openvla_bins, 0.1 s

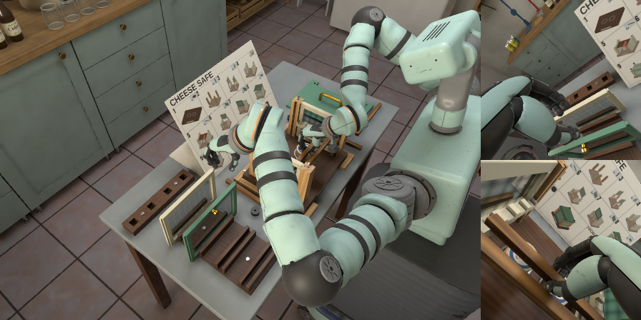R 210 -32 1086, 1 65 76, -78 -47 41, 9, tips 13 29 104, 20 51 105, 6 51 105. L -39 11 835, 1 65 76, 93 26 -24, 26, tips 12 -20 105, 20 -59 106, 6 -58 105. Base. Camera 917, 0 -65 -76

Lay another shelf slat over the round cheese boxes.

128 128 128 128 128 128 27 126 116 132 129 133 130 128 133 130 128 128 128 128 128 128 83 128 128 128 128 128 128 128 128 128 128 128 128
